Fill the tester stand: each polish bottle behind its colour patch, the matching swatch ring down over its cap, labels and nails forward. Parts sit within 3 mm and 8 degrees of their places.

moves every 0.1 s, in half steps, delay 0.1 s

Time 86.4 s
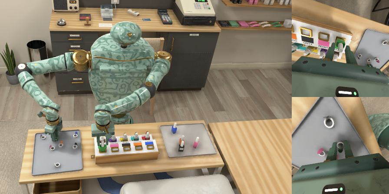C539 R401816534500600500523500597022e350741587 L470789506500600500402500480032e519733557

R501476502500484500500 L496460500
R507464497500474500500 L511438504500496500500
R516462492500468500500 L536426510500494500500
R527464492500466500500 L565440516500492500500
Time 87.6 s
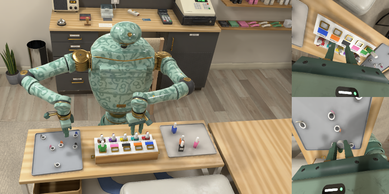C539 R420797526500600500457500590022e357743573 L515776517500600499410499457032e568723559

R539482484500466500500 L605516530504478498500e604524557
R539482484499464498500 L607516530504478498500
R541482483499464498500 L607516531502478499500
R542482485500464500500 L607516531502476499500
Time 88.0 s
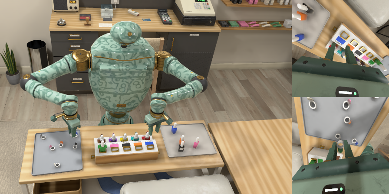C539 R430792522500600500435500576022e363743564 L538779523500600499418499443032e588725569

R541480483500464500500 L607516530502476499500
R539480484500464500500 L607516530502478499500
R539482484499464498500 L606514532500480500500
R542482485499464498500 L606514532499480498500
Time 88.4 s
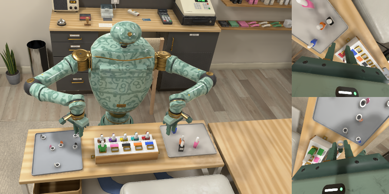C539 R439787518500600500417500555022e371743556 L562782529499600500429499430032e603727584

R542480485500464500500 L605514530501482497500
R541480483500464500500 L604516529502484499500
R541480483500464500500 L603520527502486499500
R541480483499464498500 L591528526499488498500
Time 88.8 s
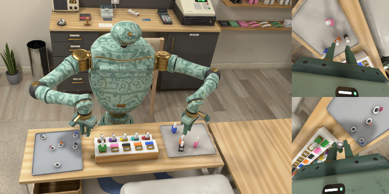C539 R449783515500600500405500531022e379742550 L585786534499600500438499421032e613730599

R541480483499464498500 L572542522499490498500
R539482484497464499500 L544542515
R541482483498464501500 L517532508500496500500
R542482485500466500500 L501518502
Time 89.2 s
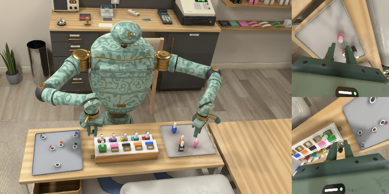C539 R458778511500600500400500504022e388741544 L599794538500600500443500418032e617733609

R543486484500466500500 L496508502
R542498485499466498500
R535514486499466498500
R524524489497468499500
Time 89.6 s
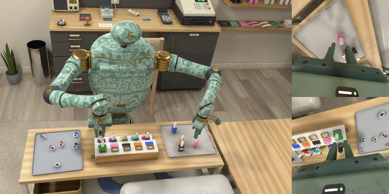C539 R468776507500600500402500478022e399740540 L599796538499600500443499417032e617734609

R511524495497472499500
R501516502500480500500
R495508504500490500500
hold
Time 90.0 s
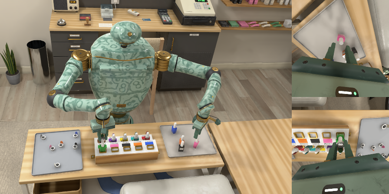C539 R471780506500600500408500461022e404745539 L599795538500600500443499417032e617734609

R496502502
hold
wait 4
R497500504 L495498504
hold
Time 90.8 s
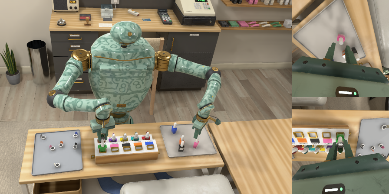C539 R471780506500600500408500460022e404745539 L599795538500600500443499418032e617734609

hold
hold
hold
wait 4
R496508502 L500506496
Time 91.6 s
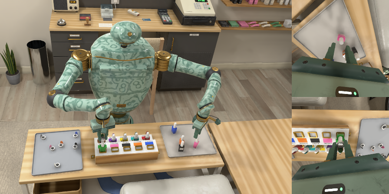C539 R471780506500600500408500461022e404745539 L599795538500600500443499417032e617734609

R496514502 L505514491
R498522501 L504526494501500497500
R498526501 L500534500
R497536504 L496530502500500500500
